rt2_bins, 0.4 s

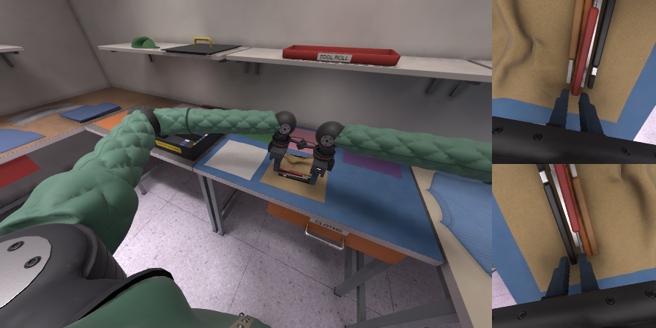R 672 -24 785, 0 0 -100, 100 -3 0, 16. L 687 132 787, 0 0 -100, -100 3 0, 17. Base. Camera 140 36 1272, 69 31 -66, 41 -91 0

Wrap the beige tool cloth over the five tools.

0 128 128 131 128 128 128 200 128 128 131 128 128 128 216 128 128 128
